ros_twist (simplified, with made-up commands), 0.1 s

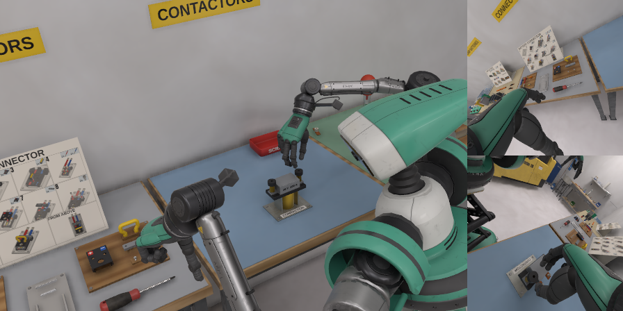R 483 -183 155, 0 0 -100, 6 100 0, 32, tips 15 23 124, 24 70 126, 7 70 125, -10 40 66, -22 39 60. L 391 445 300, 0 0 -100, -100 0 0, 96, tips 15 12 123, 23 -106 124, 6 -106 125, -10 -40 66, -21 -39 60. Base. Camera -111 856 896, 54 -67 -51, -81 -58 -9

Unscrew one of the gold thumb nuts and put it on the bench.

right_twist: {linear: {x: -0.010, y: 0.007, z: -0.060}, angular: {x: 0.00, y: 0.02, z: -0.72}}
right_gripper: {position: 0.032}
right_thumb: {thumb_x: 0.000, thumb_y: 0.000, thumb_z: 0.000}
right_index: {index_x: 0.000, index_y: 0.000, index_z: 0.000}
right_middle: {middle_x: 0.000, middle_y: 0.000, middle_z: 0.000}
right_ring: {ring_x: 0.000, ring_y: 0.000, ring_z: 0.000}
right_little: {little_x: 0.000, little_y: 0.000, little_z: 0.000}
left_twist: {linear: {x: 0.000, y: 0.000, z: 0.000}, angular: {x: 0.00, y: 0.00, z: 0.00}}
left_gripper: {position: 0.096}
left_thumb: {thumb_x: 0.000, thumb_y: 0.000, thumb_z: 0.000}
left_index: {index_x: 0.000, index_y: 0.000, index_z: 0.000}
left_middle: {middle_x: 0.000, middle_y: 0.000, middle_z: 0.000}
left_ring: {ring_x: 0.000, ring_y: 0.000, ring_z: 0.000}
left_little: {little_x: 0.000, little_y: 0.000, little_z: 0.000}
cmd_vel: {linear: {x: 0.000, y: 0.000}, angular: {z: 0.00}}
